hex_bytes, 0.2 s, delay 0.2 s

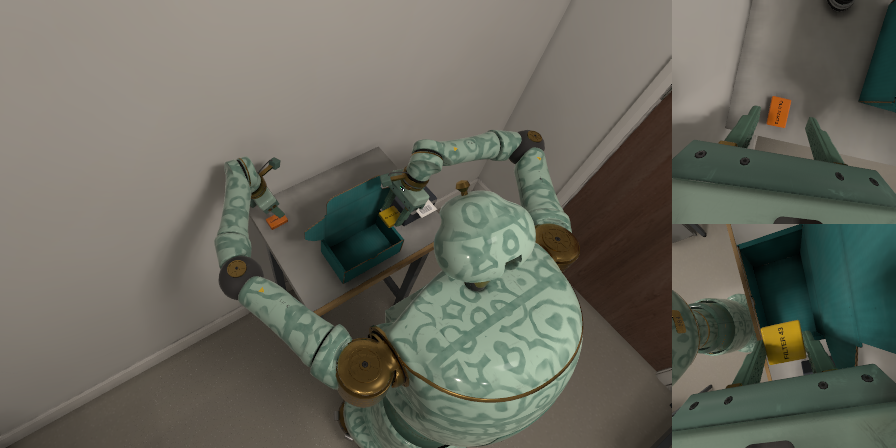R 183 917 609, -27 95 -17, -51 1 86, 51. L -157 976 673, 28 94 20, 56 0 -83, 64. Base. Camera 1076, 2 85 53, 100 -3 0

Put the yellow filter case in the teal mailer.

82A8038628008008009418008008008008008006B0800800800
